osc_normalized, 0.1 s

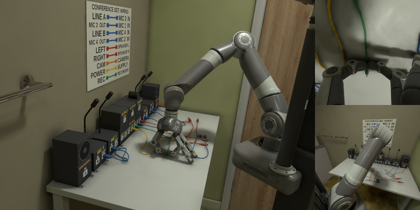R 364 349 4, -11 13 -99, -82 -57 2, 0, tips 0 -14 157, 30 123 158, 0 8 160, -30 117 164. Camera -430 1059 574, 74 -60 -30, -61 -79 7

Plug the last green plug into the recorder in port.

[-0.005, 0.003, 0.000, 0.000, 0.000, 0.000, 1.00, 0.000, 0.000, 0.000, 0.000, 0.000, 0.000, 0.000, 0.000, 0.000, 0.000, 0.000, 0.000]
